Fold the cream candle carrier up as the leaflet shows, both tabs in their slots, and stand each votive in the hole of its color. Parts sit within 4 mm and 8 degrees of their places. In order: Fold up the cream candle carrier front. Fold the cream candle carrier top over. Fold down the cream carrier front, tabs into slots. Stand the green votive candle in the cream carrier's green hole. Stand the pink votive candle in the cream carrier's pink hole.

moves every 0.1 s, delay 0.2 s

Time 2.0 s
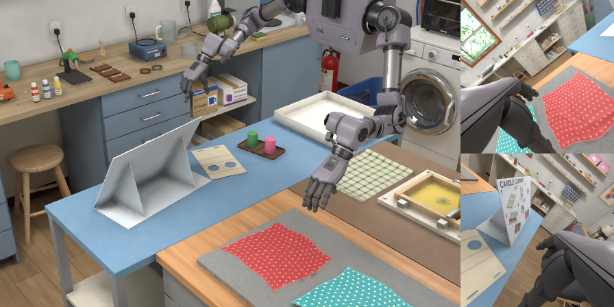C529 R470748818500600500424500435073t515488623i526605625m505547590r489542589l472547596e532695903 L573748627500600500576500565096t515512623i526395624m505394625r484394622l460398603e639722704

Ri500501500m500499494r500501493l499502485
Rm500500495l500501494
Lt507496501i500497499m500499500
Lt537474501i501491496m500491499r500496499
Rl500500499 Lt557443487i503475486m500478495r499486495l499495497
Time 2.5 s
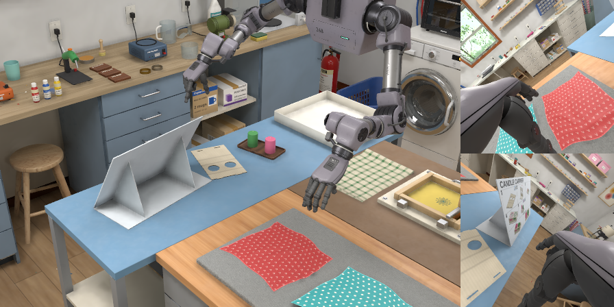C529 R470748818500600500424500435072t515488623i526605624m505544574r489540566l473538560e532695903 L573748627500600500576500565096t517511623i526394624m505394625r484394622l460398603e639722704

Lt549419466i504468477m500462483r497472485l498490493
Lt509414453i503471476m500465479r497470480l496483486
Lt485441465i502485486l496484484
Lt481472484m500491492r499490491l498491490
Lt491492496i500499498m500497497r499495495l499496495
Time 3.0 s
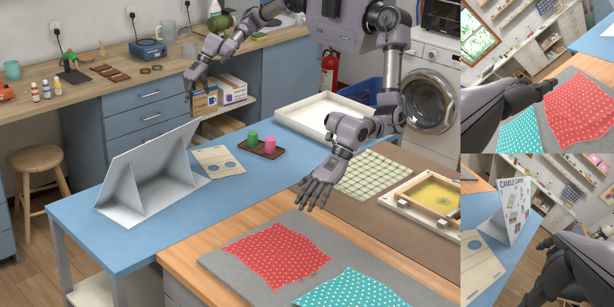C529 R470748817500600500424500435072t515488623i526605625m505544574r489540566l473538559e532695903 L573748627500600500576500565038t570408579i530358599m505350605r480360602l457382591e639722704

Lt494495498i500499498
R500503500e500503500 L500503500t494496498
R500509500e500509500 L500509500i500499499e500509500
R500518500e501519499 L500518500e500517500
R500524500e503528498 L500524500e500522501
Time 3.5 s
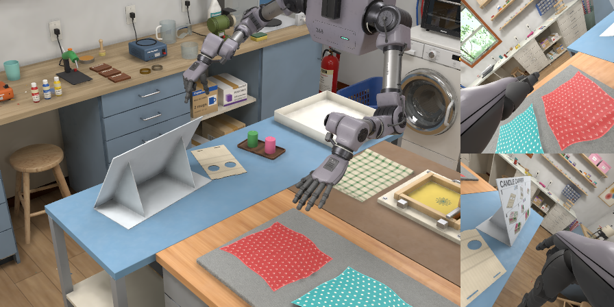C529 R470750818500600500424500435072t515488623i526605625m505544574r489540566l473538559e532696903 L573750627500600500576500565030t557397574i530356596m505347602r480355598l456381589e639724704

R500527500e506533496 L500527500e500523501
R500525500e504529497 L500525500e500522501
R500520500e500521500 L500521500e500521500
R500518500e498517502 L500518500e500520499
R500514500e493508505 L500514500e500520498
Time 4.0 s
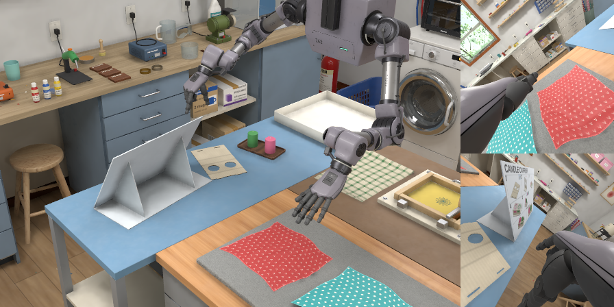C529 R470762818500600500424500435072t515488623i526605625m505544574r489540566l473538559e534710902 L573762627500600500576500565029t556396574i530356597m505347602r480355598l456381589e639735704

Re493500504 Le500511498
hold
R500500500
hold
hold
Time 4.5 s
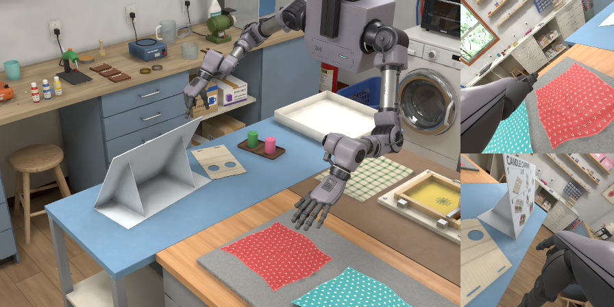C529 R470766817500600500424500435072t515488623i526605625m505544574r489540566l473538559e532712903 L573766626500600500576500565029t556396574i530356597m505347602r480355598l456381589e639740704

B499501499
B493506490
B483514474
B472524457
B463532444
